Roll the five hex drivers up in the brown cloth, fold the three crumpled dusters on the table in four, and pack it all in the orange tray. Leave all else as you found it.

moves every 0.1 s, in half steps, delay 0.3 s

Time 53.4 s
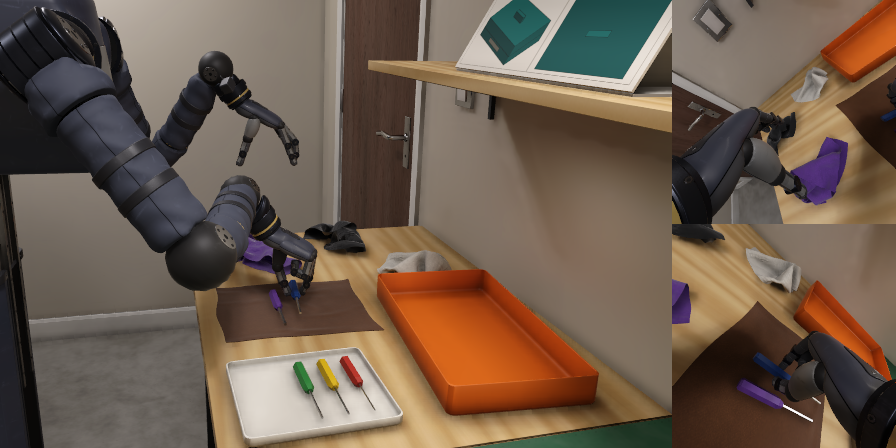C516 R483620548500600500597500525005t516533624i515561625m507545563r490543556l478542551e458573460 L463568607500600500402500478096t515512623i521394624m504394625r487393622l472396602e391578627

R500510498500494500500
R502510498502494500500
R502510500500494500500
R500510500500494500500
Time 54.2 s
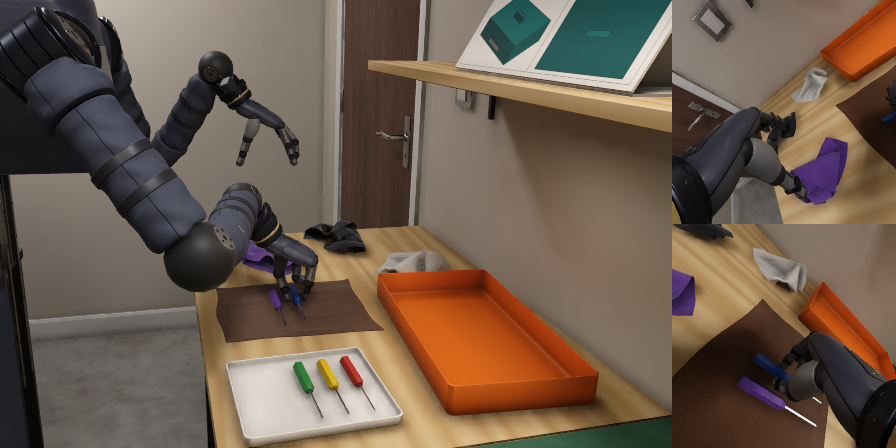C516 R484623548500600500595500531005t516533624i515561625m507545563r490543556l478542551e458573459 L463568607500600500402500478096t515512623i521394624m504394625r487393622l472396602e391578627

Rt501500500i500499500
Rt500498500i500502500
Rt500497500i500503500
Rt500497500i500504500
Rt500497500m500499503r500499502l501499502
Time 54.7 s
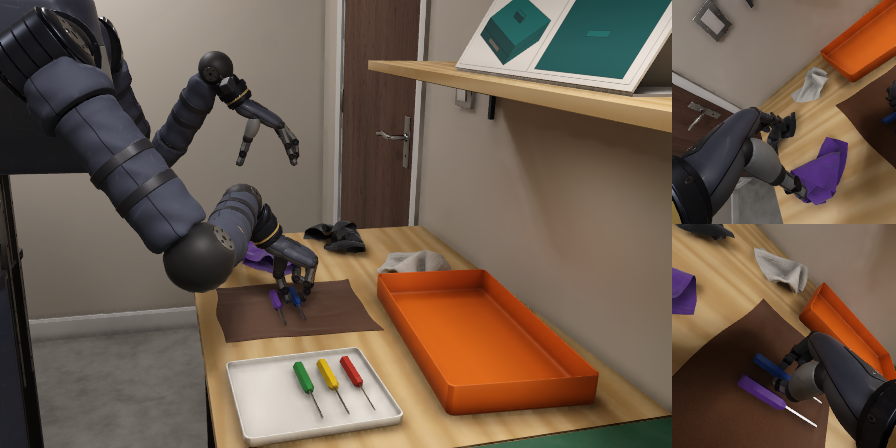C516 R484623548500600500595500531007t516532624i515562626m507545563r490543556l478542551e458573458 L463568607500600500402500478096t515512623i521394624m504394625r487393622l472396602e391578627

Rm500499504r501497504l500499503
Rt499499500m500499504r500498506l501498505
Rm499499507r500499504l500499503
Rl501498503
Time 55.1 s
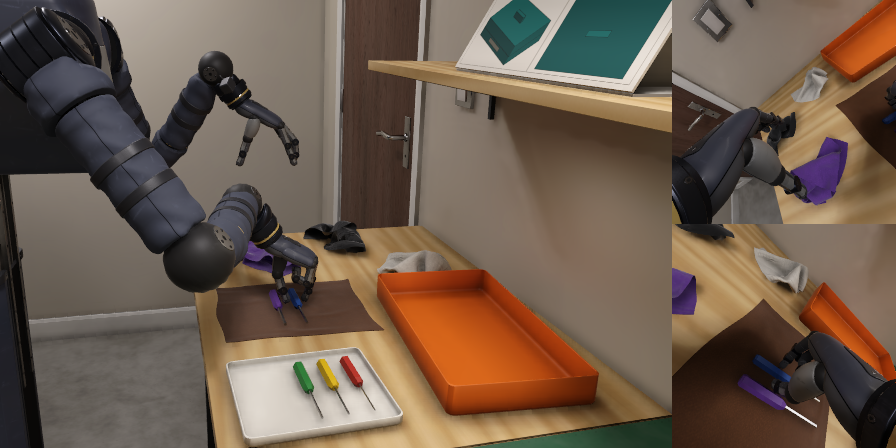C516 R484623548500600500595500531012t516529624i515566626m507545564r490542557l478541552e458573458 L463568607500600500402500478096t515512623i521394624m504394625r487393622l472396602e391578627

Rm500500505r500500502l501499503
Rr500500502l501499503
Rm500500502r500500502
Rm500500502r500500502
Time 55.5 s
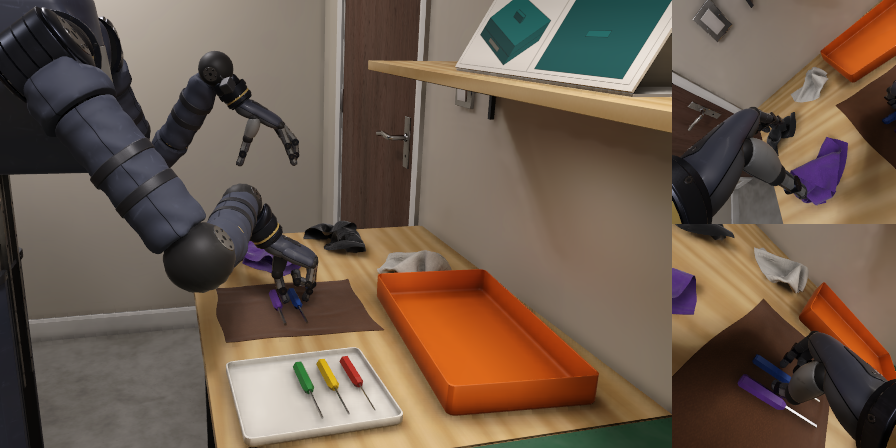C516 R484623548500600500595500531012t515528624i515566626m506543571r490540562l478539556e458573458 L463568607500600500402500478096t515512623i521394624m504394625r487393622l472396602e391578627

Rr500500502l500500501
R500496500
R500486500e510492499
R500476500
R500470500
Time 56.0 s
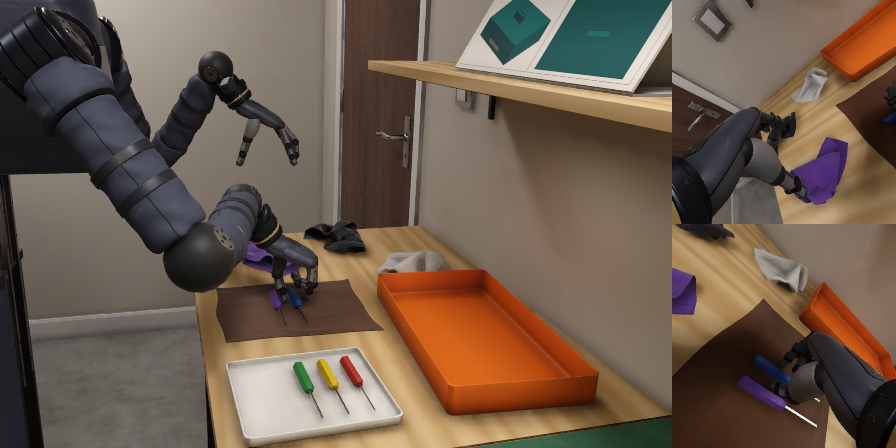C516 R484623548500600500595500531012t515528624i515566626m507543574r490540566l479539559e458573458 L463568607500600500402500478096t515512623i521394624m504394625r487393622l472396602e391578627

R500468498
R500464500
R500468500
R500474500
